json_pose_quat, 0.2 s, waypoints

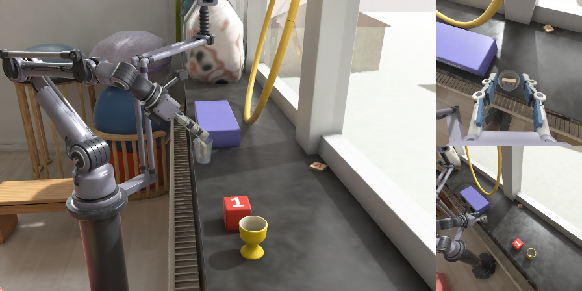R 233 176 92, 33 66 -68, 90 -44 0, 50. Camera 865 -520 452, -58 72 -40, 78 63 0
{"arm": {"position": [0.233, 0.176, 0.092], "rotation": [0.211, -0.778, -0.483, -0.341], "gripper": 0.050}}

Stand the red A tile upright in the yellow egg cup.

{"arm": {"position": [0.252, 0.185, 0.105], "rotation": [0.234, -0.801, -0.444, -0.327]}}
